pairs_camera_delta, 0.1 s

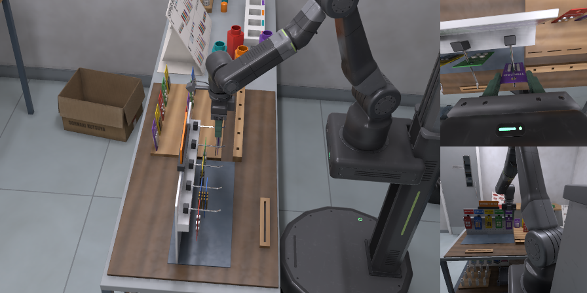R -4 -61 1791, -3 74 68, 5 -67 74, 55. Base. Camera 1375, 4 -73 -68

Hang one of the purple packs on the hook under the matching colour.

position x=-22 y=+0 z=+2 rotation rx=+0.1 ry=-0.1 rz=+0.1 grip=-5
